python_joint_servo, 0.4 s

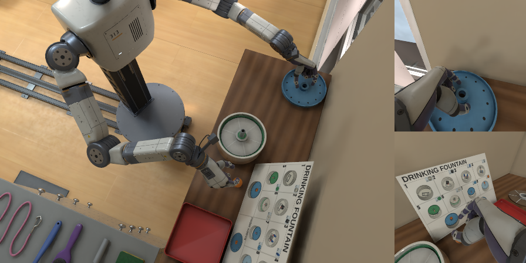R joints 53 22 -40 88 27 -68 82, 724 -91 172, 32 59 -75, 88 -47 0, 19, tips 16 23 124, 15 70 126, 6 43 74, -10 40 66, -22 39 60. L joints 26 44 -16 83 28 -51 77, 683 440 38, 50 -38 -78, -61 -79 0, 35, tips 15 -12 124, 15 -80 125, 6 -44 74, -10 -40 66, -21 -40 60. Torso joints 706. Base. Camera 800 -304 1177, -26 22 -94, 73 69 -4
right.servo_j([0.922, 0.392, -0.693, 1.542, 0.470, -1.191, 1.430])
right.gripper.move(0.019)
right.move_thumb(0.016, 0.023, 0.124)
right.move_index(0.015, 0.070, 0.126)
right.move_middle(0.006, 0.043, 0.074)
right.move_ring(-0.010, 0.040, 0.066)
right.move_little(-0.022, 0.039, 0.060)
left.servo_j([0.451, 0.767, -0.271, 1.441, 0.490, -0.888, 1.350])
left.gripper.move(0.035)
left.move_thumb(0.015, -0.012, 0.124)
left.move_index(0.015, -0.080, 0.125)
left.move_middle(0.006, -0.044, 0.074)
left.move_ring(-0.010, -0.040, 0.066)
left.move_little(-0.021, -0.040, 0.060)
torso.move(0.706)
base.move(0.000, 0.000, 0.000)

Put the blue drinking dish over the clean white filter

right.servo_j([0.923, 0.391, -0.693, 1.540, 0.470, -1.191, 1.430])
right.gripper.move(0.018)
right.move_thumb(0.016, 0.022, 0.124)
right.move_index(0.015, 0.070, 0.125)
right.move_ring(-0.010, 0.040, 0.065)
right.move_little(-0.021, 0.039, 0.059)
left.servo_j([0.439, 0.754, -0.273, 1.418, 0.477, -0.859, 1.349])
left.gripper.move(0.031)
left.move_thumb(0.015, -0.015, 0.124)
left.move_index(0.015, -0.079, 0.125)
left.move_middle(0.006, -0.044, 0.075)
left.move_ring(-0.010, -0.041, 0.066)
left.move_little(-0.021, -0.038, 0.060)
